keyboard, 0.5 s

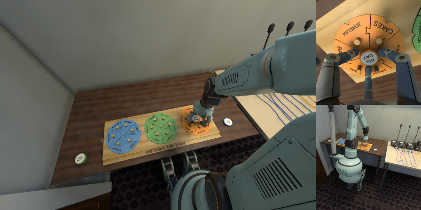R 218 539 272, -1 100 1, -74 -1 67, 52, tips 0 -34 147, 29 18 147, -29 17 146. Base. Head -12 56. Camera 1358, 0 83 56, 100 0 0

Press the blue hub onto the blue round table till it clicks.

> r20 z20 thumb 0 -10 0 index 9 4 0 middle -9 6 0
